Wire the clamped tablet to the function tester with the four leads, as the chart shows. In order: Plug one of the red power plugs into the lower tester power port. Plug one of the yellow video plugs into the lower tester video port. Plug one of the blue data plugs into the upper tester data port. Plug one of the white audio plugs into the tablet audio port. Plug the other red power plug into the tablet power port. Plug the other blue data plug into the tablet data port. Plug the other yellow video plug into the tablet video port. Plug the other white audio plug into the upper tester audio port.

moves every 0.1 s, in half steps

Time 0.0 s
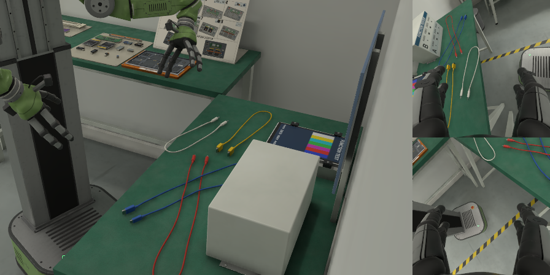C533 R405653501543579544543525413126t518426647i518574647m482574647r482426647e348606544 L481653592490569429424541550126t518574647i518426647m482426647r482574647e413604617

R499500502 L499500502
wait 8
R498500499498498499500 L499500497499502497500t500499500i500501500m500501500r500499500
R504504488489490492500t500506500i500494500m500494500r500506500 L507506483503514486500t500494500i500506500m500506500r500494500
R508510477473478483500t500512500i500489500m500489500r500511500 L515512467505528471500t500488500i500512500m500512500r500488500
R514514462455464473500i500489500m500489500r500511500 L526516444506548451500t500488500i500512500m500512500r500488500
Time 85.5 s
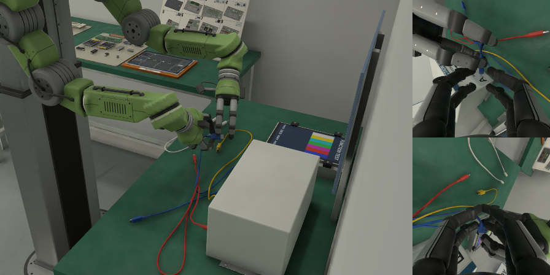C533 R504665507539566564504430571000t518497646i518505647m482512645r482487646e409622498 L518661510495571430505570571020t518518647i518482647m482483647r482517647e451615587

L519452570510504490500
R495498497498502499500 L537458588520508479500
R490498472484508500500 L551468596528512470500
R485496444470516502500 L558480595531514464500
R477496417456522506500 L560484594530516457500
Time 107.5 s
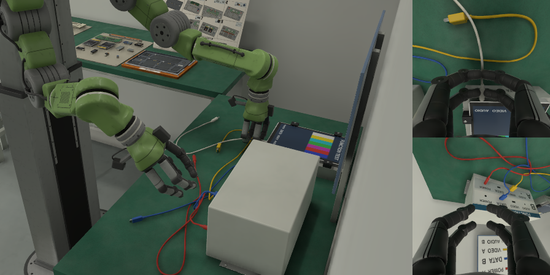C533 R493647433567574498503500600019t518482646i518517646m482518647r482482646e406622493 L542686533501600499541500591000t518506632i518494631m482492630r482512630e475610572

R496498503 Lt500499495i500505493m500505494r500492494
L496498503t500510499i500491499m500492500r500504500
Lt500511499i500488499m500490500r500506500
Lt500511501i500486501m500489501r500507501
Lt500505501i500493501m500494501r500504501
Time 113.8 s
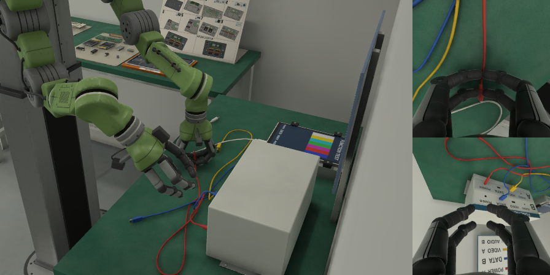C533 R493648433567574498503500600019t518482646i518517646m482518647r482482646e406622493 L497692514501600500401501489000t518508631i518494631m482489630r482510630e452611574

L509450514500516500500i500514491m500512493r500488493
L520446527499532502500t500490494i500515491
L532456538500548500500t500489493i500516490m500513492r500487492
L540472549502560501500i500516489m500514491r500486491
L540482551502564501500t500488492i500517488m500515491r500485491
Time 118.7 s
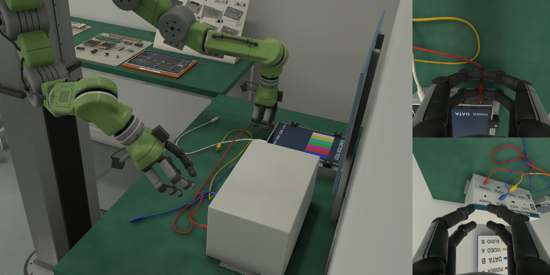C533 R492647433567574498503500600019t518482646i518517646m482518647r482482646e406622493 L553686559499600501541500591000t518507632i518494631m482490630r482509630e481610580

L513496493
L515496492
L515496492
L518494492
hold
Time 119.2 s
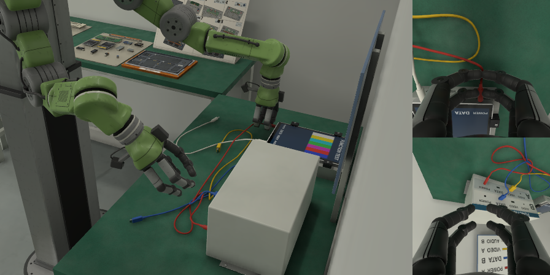C533 R492647433567574498503500600019t518482646i518517646m482518647r482482646e406622493 L554686558499600501541500591000t518507632i518494631m482490630r482509630e482609580

hold
hold
L510496494498498499500
hold
L509496496
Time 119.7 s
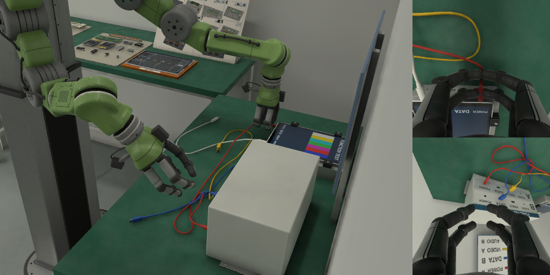C533 R492647433567574498503500600019t518482646i518517646m482518647r482482646e406622493 L554686558499600501540500592000t518507632i518494631m482490630r482509630e483609580

L504496497
L498496499
L495496502
L492496502
L491496504
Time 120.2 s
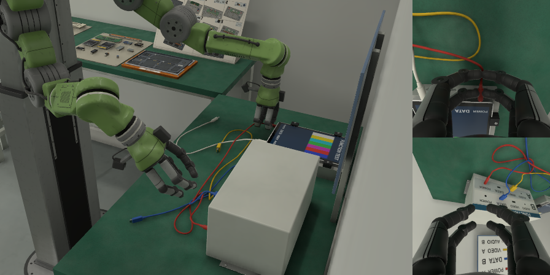C533 R493648433567575498503500600019t518482646i518517646m482518647r482482646e406622493 L554686558499600500540500592000t518507632i518494631m482490630r482509630e481609580

hold
hold
L492498502
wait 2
L495498502t500480483i500528475m500526479r500474479
L497498501t500491491i500514488m500515490r500486490
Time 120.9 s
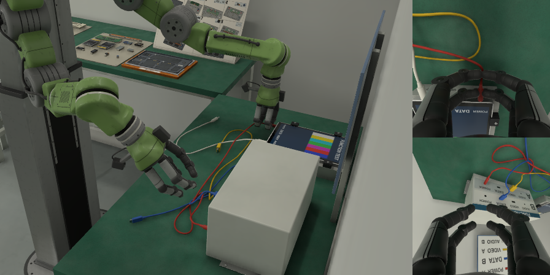C533 R493647433567574498503500600019t518482646i518517646m482518647r482482646e405622493 L554686558499600500540500592000t518507632i518494631m482490630r482509630e481609580

Lt500505497i500496497m500499498r500502498
Lt500510499i500489500m500493501r500508501
Lt500510500i500487501m500492501r500509501
Lm500492501r500509501
Lt500502500i500495500m500497500r500503500
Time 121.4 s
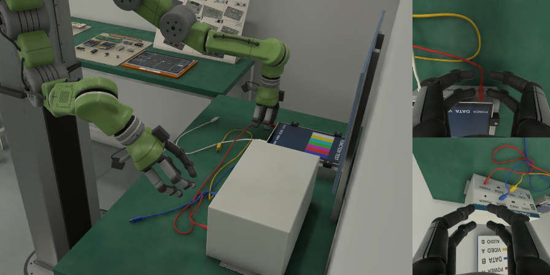C533 R493647433567574498503500600019t518482646i518517646m482518647r482482646e406622493 L553686558499600500540500592020t518518630i518482631m482482630r482518631e481609580

Li500499500
R497498501500502500500 L499494502i500501500m500501500
R490502506500516504500 L491474504r500499500
R483506511500532509500 L482450508
R475510516502548513500 L476426514497504494500
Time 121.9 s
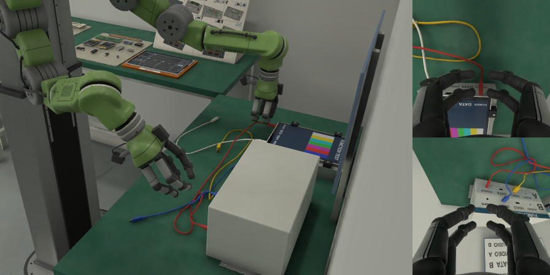C533 R490649434562578487520500598020t518482646i518517646m482518647r482482646e403622497 L552678559500600500540500592019t518518630i518483631m482483630r482518630e478609581

R472514519505558516500 L477410522492510485500i500499500m500499500e447506522
R469514520507564517500 L486418526485518474500e434520530
R470514518509566516500e493504510 L499434527478524461500r500501500e464512519
R473518517512566516500 L507442529474528456500
R474518515513566514500 L507444529470528454500
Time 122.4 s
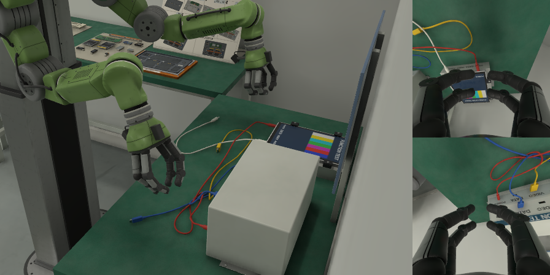C533 R482654438533587465573500569020t518482646i518517646m482518647r482482646e400622502 L551658566530593478558500582020t518518630i518482631m482482630r482518630e460613590

R472516514517566511500 L508448527468526458500
R469516515518566510500 L507454524470526463500
R469518515519568508500 L506462522475520471500
R470518513519568506500 L505472516482512479500
R470520513520566504500 L502486508490506490500
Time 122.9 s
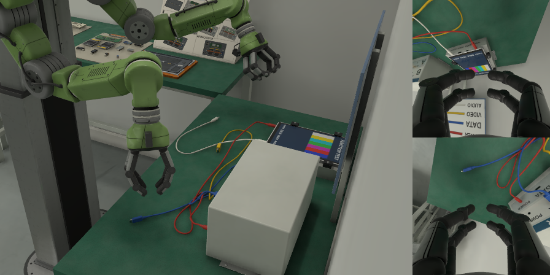C533 R473659442504595469599499512020t518482646i518517646m482518647r482482646e405618499 L554647570547575453571500570020t518518630i518482631m482482630r482518630e450617594

R468522512520566502500
R468530512522566498500
R468536512521566495500
R466542513517566493500
R466546513516564491500
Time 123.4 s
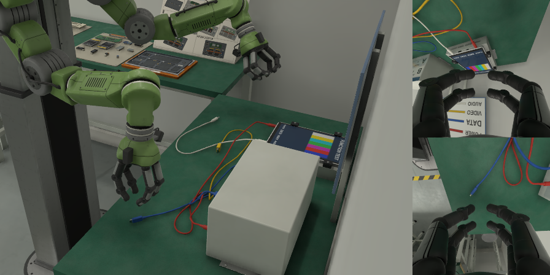C533 R465668446494599486590500456020t518482646i518517646m482518647r482482646e406615498 L554647570546574452572500570020t518518630i518482631m482482630r482518630e450617594

R467550511517562489500
R468550512515560490500
R474538511510548490500
R480526507507532492500
R489514503502516496500
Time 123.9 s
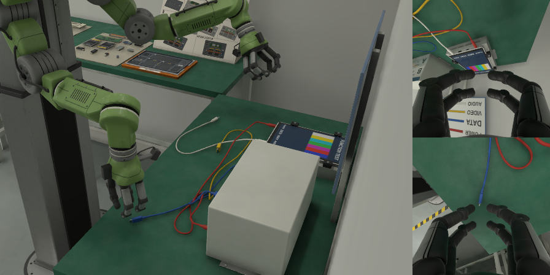C533 R458680449500600500557500418020t518482646i518517646m482518647r482482646e401616500 L554647570547574452572500570020t518518630i518482631m482482630r482518630e450617594

hold
hold
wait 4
Lt500503503i500498502m500498503r500502503
Lt500514511i500487511m500487511r500513511
Lt500532517i500466517m500466517r500534517
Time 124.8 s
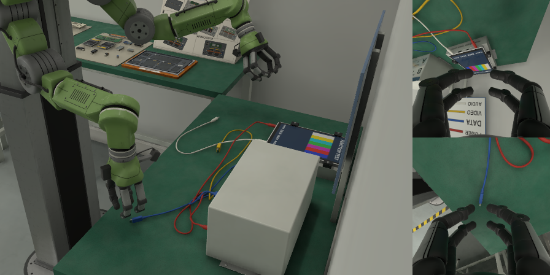C533 R458680449500600500557500418020t518482646i518517646m482518647r482482646e400617501 L554647570547574452572500570034t518525637i518475637m482475637r482525637e450617594

Lt500544514i500456514m500457514r500543514
Lt500539506i500461506m500461506r500539506
Lt500527499i500473499m500473499r500527499
Lr500514498
hold
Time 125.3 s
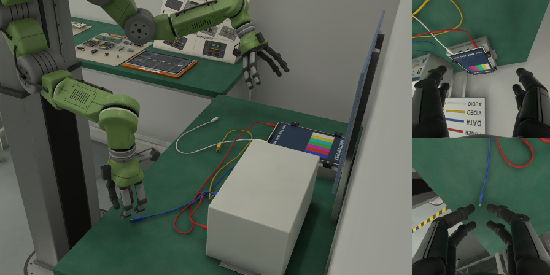C533 R458680449500600500557500418020t518482646i518517646m482518647r482482646e400617501 L554647570547574452572500570126t518573647i518427647m482427647r482573647e450617594

hold
hold
hold
R496514503501516498500
R495528504501530498500
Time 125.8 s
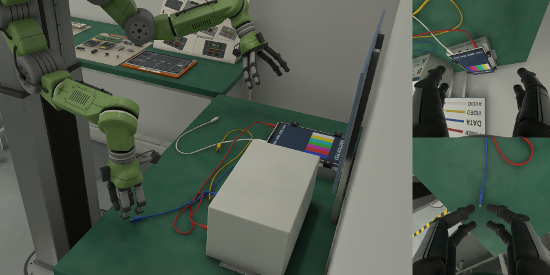C533 R457681449500600500553500415020t518482646i518517646m482518647r482482646e400617501 L554647570547574452572500570126t518574646i518427647m482427646r482574646e450617594

R495534504500526500500
R496532503498516499500
R496532503498508499500
R497528501
R497516501
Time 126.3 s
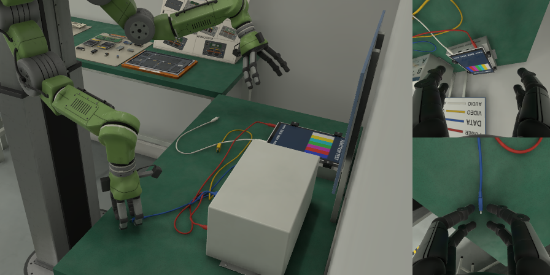C533 R457691450500600500541500409020t518482646i518517646m482518647r482482646e400619501 L554647570547574452572500570126t518574646i518427647m482427646r482574646e450617594

R497506501
hold
Rt500502500i500498500m500497500r500502500
Rt500504500i500495500m500495500r500504500
hold
Rt500504500i500495500m500495500r500504500
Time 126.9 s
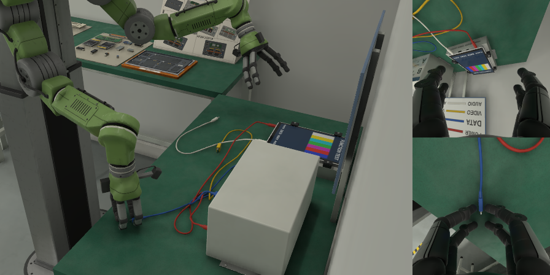C533 R457691450500600500541500409012t518485646i518513646m482514647r482485646e400619501 L554647570547574452572500570126t518574646i518427647m482427646r482574646e450617594

Rt500504500i500495500m500495500r500504500
Rt500504500i500495500m500495500r500504500
Rt500504500i500495500m500495500r500504500
Rt500502500i500499500m500495500r500505500
Rt500499500m500495500
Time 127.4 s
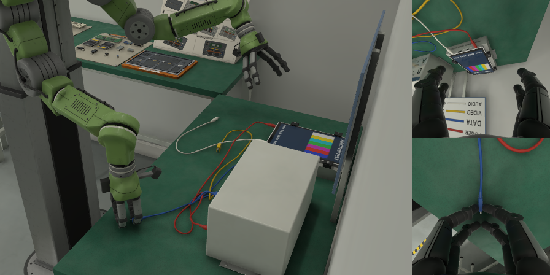C533 R457691450500600500541500409005t518489647i518510647m482507647r482490646e400619501 L554647570547574452572500570126t518574646i518427647m482427646r482574646e450617594

Ri500500499r500505500
Rt500505498i500492497m500493497r500506497
Rt500516493i500477489m500479488r500520489
Rt500525486i500465478m500467476r500532478
Rt500527484i500463474m500464473r500535475
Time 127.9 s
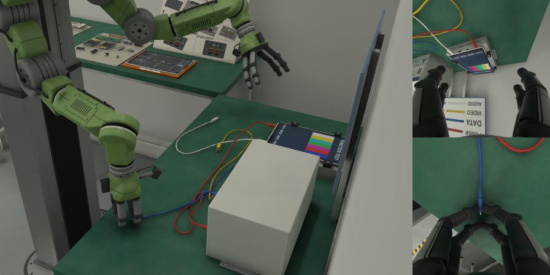C533 R457691450500600500541500409001t518490646i518508646m482504646r482494645e400619501 L554647570547574452572500570126t518574646i518427647m482427646r482574646e450617594

Ri500464475
hold
hold
R500488500 Lt501493500i500506500m500506500r500494500
R501476498 Lt501487500i500511500m500512500r500488500
R503466495 Lt500487500i500512500m500512500r500488500
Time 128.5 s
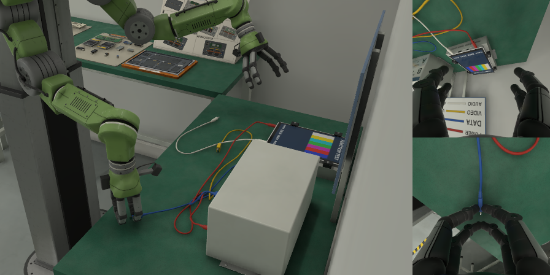C533 R457688450500600500541500409001t518491646i518508646m482504645r482494645e400618501 L554647570547574452572500570114t519565647i518435647m482435647r482565647e450617594

R509456496500498500500 Lt500491500i500511500m500511500r500489500
R524442506496480498500 Lt500494500i500511500m500511500r500489500
R540436522494460494500 Lt500496500i500511500m500512500r500488500
R552444535492446493500 Lt500496500i500511500m500512500r500489500
R557456542490438493500 L497498501t500494500i500511500m500512500r500488500
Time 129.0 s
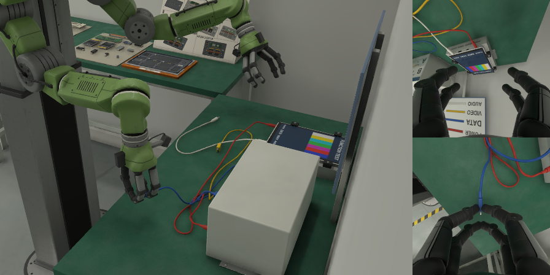C533 R468673454505600495568492427001t518491646i518508646m482504645r482494645e401615501 L554647570547574452572500570089t519555647i518451647m482452647r482549647e450617594

R559462546491434488500 Lt500492500i500511500m500512500r500488500
R558462548493432487500 Lt500491500i500511500m500512500r500488500
R551462548494432485500 Lt500491500i500512500m500512500r500488500
R548462551495434484500 L495500497t500491500i500512500m500512500r500488500
R546468554498434483500 L478504477497500510500t500491500i500512500m500512500r500488500
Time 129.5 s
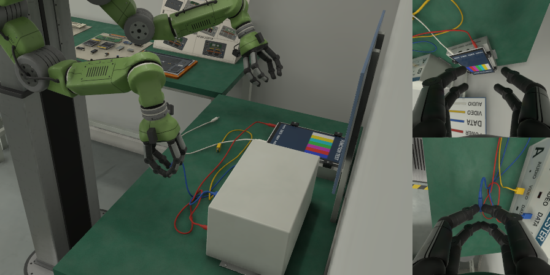C533 R483663468522598496596478483001t518491646i518508646m482504645r482494645e400615502 L553648569546575452572501570059t518542647i518467647m482469647r482532647e449617594

R549474556500434479500 L459508455493500521500t500490500i500513500m500512500r500488500
R552482560503436474500e503502499 L441512432489502533500t500488500i500511500m500505500r500493500e497500494
R554492564505438469500 L428516415485502540500t500488500i500506500m500506500r500495500
R561502567510442465500 L422518408484504542500t500488500i500504500r500496500
R566508567516444463500 L419520406483506543500t500498500i500506499m500506499r500494499
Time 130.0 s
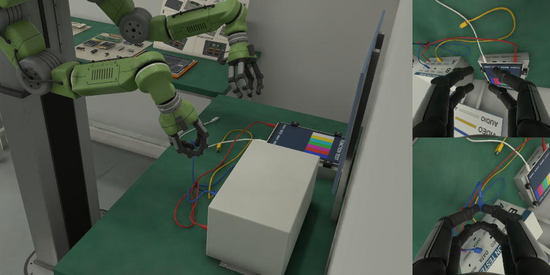C533 R500660487543588519580452536001t518491646i518508646m482504645r482494645e401617502 L535652548519579442567532567030t518525647i518479647m482479647r482521647e447616593

R569514567520446463500 L418520408482508545500t500490497i500518494m500518494r500481494
R567514561523450467500 L418520408483510543500t500496500i500500499m500501500r500499500
R555510550521460475500 L420520409482510542500t500491498i500508497m500508497r500492497
R538508534517472482500 L426518414481510540500t500500502i500491503m500491503r500509503
R518504517510486490500 L439514433486510531500t500501501
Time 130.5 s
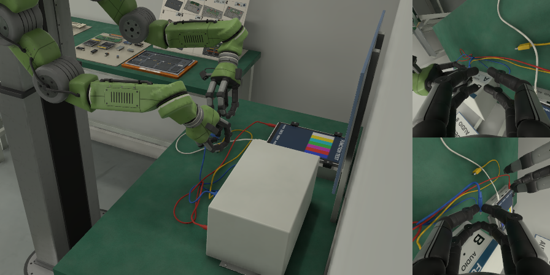C533 R515663501549571551550430551001t518491646i518508646m482504645r482494645e412620498 L513658523485571431553565555017t518518646i518486645m482486645r482514645e448615590

L457508454489508521500
R497498501 L474504477
hold
L497498501499500502500i500499500
hold
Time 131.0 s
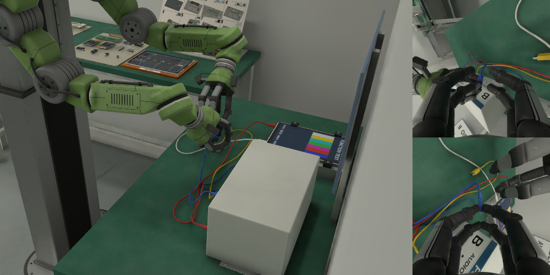C533 R515663501549570551549429551001t518491646i518508646m482504645r482494645e412620497 L509658519478567429549571551024t518520647i518480647m482480647r482520647e449615589

hold
hold
hold
hold
Rt500534476i500454460m500456460r500544462 L493514483496500500500
Rt500536474i500452457m500454457r500545459 L489528467492502498500
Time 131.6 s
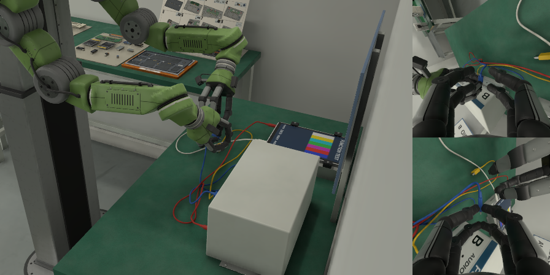C533 R515663501549570551549429550001t518491646i518508646m482504645r482494645e412620497 L508660517478566428549571550024t518520647i518480647m482480647r482520647e450615589

Ri500452456m500454456r500546458 L489530467
L492524473496500498500
L492514485
hold
L497498501
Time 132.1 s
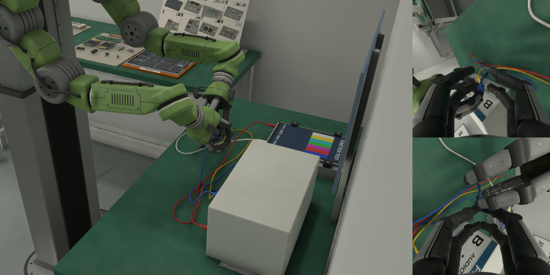C533 R515663501549570551549429550000t518492645i518508646m482503645r482495645e412620497 L507665511478564426550572547024t518520647i518480647m482480647r482520647e450617588

Lt500497500i500503500m500503500r500497500
Lt500495500i500505500m500505500r500495500
Lt500495500i500505500m500505500r500495500
Lt500495500i500505500m500506500r500494500
Lt500495500i500505500m500506500r500494500
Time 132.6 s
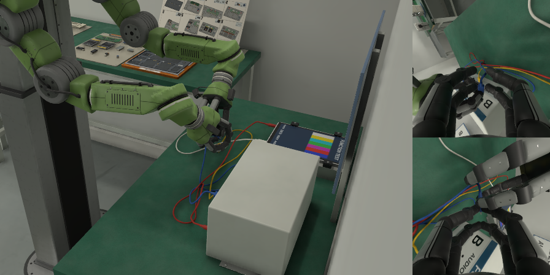C533 R515663501549570551549429550000t518492645i518508646m482503645r482495645e412620497 L507665511478564426550572547014t519515647i518485647m482485647r482515647e450617588

Lt500495500i500505500m500506500r500494500
Lt500494500i500506500m500501500r500499500
Lt500494500i500506500r500500499
Lt500494500i500506500
Lt500493499i500506500m500501499
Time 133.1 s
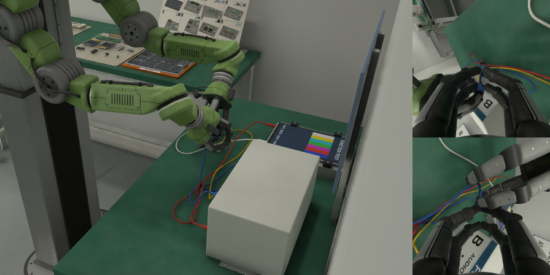C533 R515663501549570551549429550000t518492645i518508646m482503645r482495645e412620497 L507665511478564426550572547001t519509647i518492647m482486648r482513647e450617588

Rt500528482i500459469m500462469r500538471 Lt500493499i500506500
Rt500510495i500484492m500485492r500515492 Lt500494499i500505499m500503499
Rt500499500i500500501m500500501r500500501 Lt500482490i500524486m500525488r500477489
Rt500499500i500501500m500501500r500499500 Lt500468478i500542467m500543471r500458472
Rt500499500i500501500m500501500r500499500 Lt500460467i500551450m500552455r500448456
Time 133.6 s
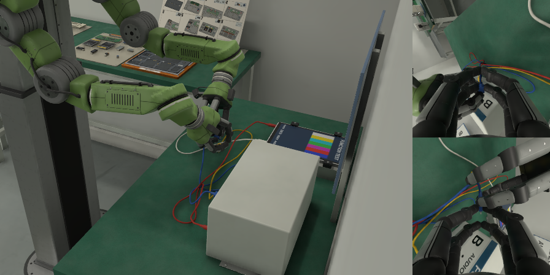C533 R515663501549570551549429550005t518489646i518510647m482506647r482492646e412620497 L507665511478564426550572547000t519504647i518495647m482490646r482512646e450617588

Rt500499500i500501499m500501499r500499499 Li500550451
Rt500494499i500506499m500506499r500494499
Rt500491500i500508499m500510500r500492500 Lt499463469m500550456
Rt500493501i500508500m500510501r500492501
Rt500498501i500504501r500494501
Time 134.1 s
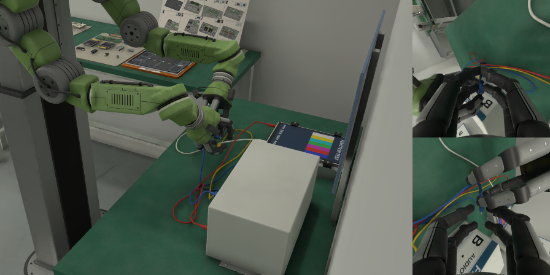C533 R515663501549570551549429550021t518481646i518518646m482515646r482485646e412620497 L507665511478564426550572547000t518504647i518495647m482490646r482511646e450617588

Lt500462469r500450457
Rm500502500
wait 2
R485478485
R469458465497498501500
R460452440486496501500
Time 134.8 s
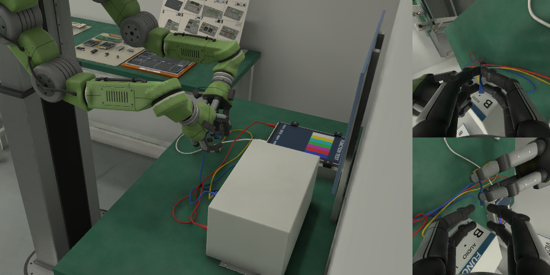C533 R511658495549572550549430552020t518482646i518518647m482518647r482482646e411619497 L507665511478564426550572547000t519503647i518495647m482490646r482511646e450617588

R459456416471492503500 L500500504501498498500
R463468400458488502500 L511506522509494491500
R469480394451484498500 L525514546518488483500
R471484393448482495500 L538520568529482475500
R469484393447480489500 L547526585537476470500
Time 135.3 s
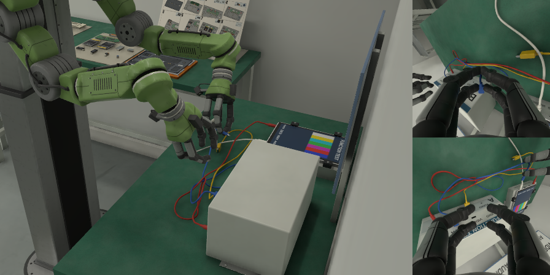C533 R502651467547585523538457582020t518482646i518518647m482518647r482482646e411617494 L514669523496577437554555564000t519503647i518495647m482490646r482511646e445618590

R469484394448476483500 L554528593542474468500
R468486396448474479500 L556530594543474471500
R468488396450472475500 L559530593544476474500
R469490401454472475500 L561532590542478477500
R476492419464478478500 L557528576536480481500
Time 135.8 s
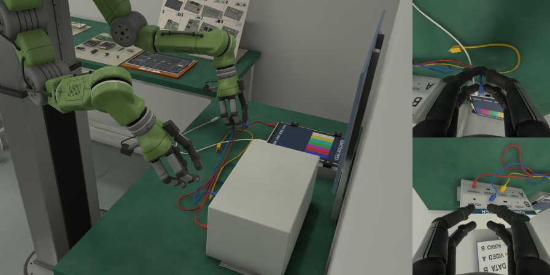C533 R494648438562579500509492599020t518482646i518518647m482518647r482482646e407621493 L531678549526592472546514588000t519503647i518495647m482490646r482511646e441619592

R483494443476484482500 L548524558529484484500
R490496472487492491500 L542520532519490490500
R495496493495498497500 L538516509512494495500
L537514495
L531510489
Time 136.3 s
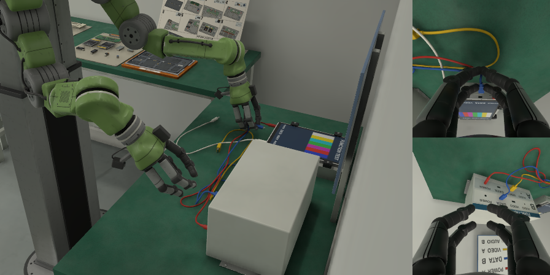C533 R493647433567575498503500600020t518482646i518518647m482518647r482482646e406622493 L543684554533593486540500592000t519503647i518495647m482490646r482511646e449620589

L517504493
L505500498
hold
hold
hold
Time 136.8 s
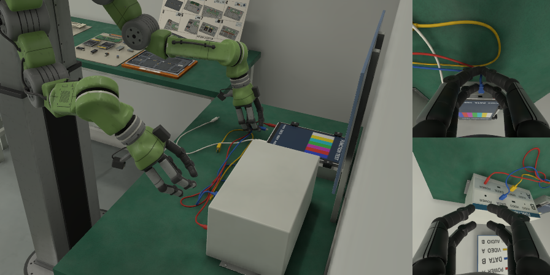C533 R493647433567575498503500600020t518482646i518518647m482518647r482482646e406622493 L544684553534593486540500592000t519503647i518495647m482490646r482511646e451620589

hold
hold
L508494498498504499500
L517492493498508499500
L515496494
L509502496
